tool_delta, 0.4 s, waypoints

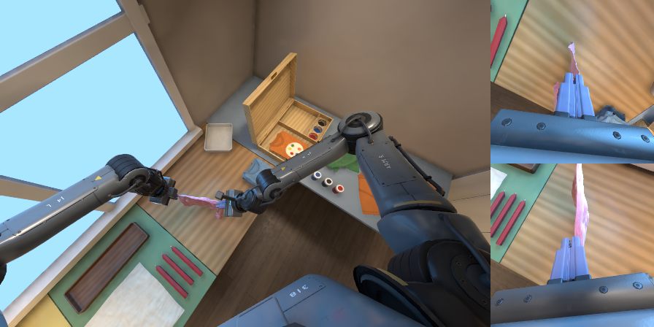R -104 692 112, -64 76 7, 3 -7 100, 2. L -301 688 147, 0 100 0, 18 0 98, 2. Base. Head -25 67. Camera 965, 0 92 40, 100 0 0

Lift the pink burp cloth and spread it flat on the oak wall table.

R500500500500500500498 L500500500500500500498 B438506367
